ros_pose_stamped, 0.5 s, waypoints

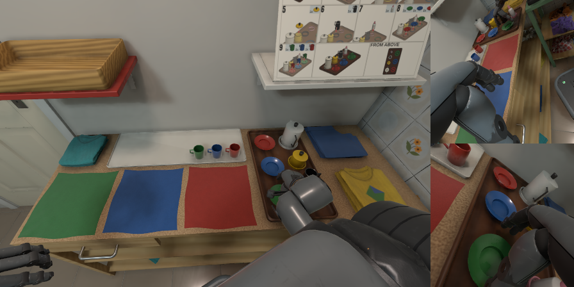R 281 -395 55, -2 -2 -100, 77 -64 -1, 96, tips 17 -13 122, 29 106 123, 6 107 125, -13 41 66. L 312 280 238, 0 0 -100, -17 99 0, 96, tips 17 13 122, 29 -106 123, 6 -107 125, -18 -107 121. Base. Head -28 48. Camera 119 -37 659, 59 -31 -74, -47 -88 0
right_pose: {position: {x: 0.2812, y: -0.3951, z: 0.0550}, orientation: {x: 0.904, y: 0.427, z: -0.014, w: 0.003}}
right_gripper: {position: 0.0960}
right_thumb: {thumb_x: 0.0166, thumb_y: -0.0135, thumb_z: 0.1215}
right_index: {index_x: 0.0291, index_y: 0.1064, index_z: 0.1232}
right_middle: {middle_x: 0.0056, middle_y: 0.1071, middle_z: 0.1247}
right_ring: {ring_x: -0.0131, ring_y: 0.0406, ring_z: 0.0662}
left_pose: {position: {x: 0.3120, y: 0.2800, z: 0.2379}, orientation: {x: -0.084, y: 0.996, z: 0.000, w: 0.002}}
left_gripper: {position: 0.0960}
left_thumb: {thumb_x: 0.0169, thumb_y: 0.0126, thumb_z: 0.1220}
left_index: {index_x: 0.0291, index_y: -0.1060, index_z: 0.1235}
left_middle: {middle_x: 0.0056, middle_y: -0.1069, middle_z: 0.1246}
left_ring: {ring_x: -0.0180, ring_y: -0.1070, ring_z: 0.1210}
base: {forward: 0.0000, left: 0.0000, turn_left: 0.000}
head: {pan: -0.490, tilt: 0.839}

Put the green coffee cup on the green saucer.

right_pose: {position: {x: 0.2994, y: -0.3813, z: 0.0594}, orientation: {x: 0.864, y: 0.502, z: -0.024, w: 0.011}}
right_gripper: {position: 0.0762}
right_thumb: {thumb_x: 0.0166, thumb_y: 0.0017, thumb_z: 0.1239}
right_index: {index_x: 0.0283, index_y: 0.0941, index_z: 0.1250}
right_middle: {middle_x: 0.0056, middle_y: 0.0924, middle_z: 0.1247}
right_ring: {ring_x: -0.0132, ring_y: 0.0406, ring_z: 0.0663}
left_pose: {position: {x: 0.3121, y: 0.2799, z: 0.2378}, orientation: {x: -0.084, y: 0.996, z: 0.000, w: 0.002}}
left_thumb: {thumb_x: 0.0168, thumb_y: 0.0126, thumb_z: 0.1220}
head: {pan: -0.488, tilt: 0.838}
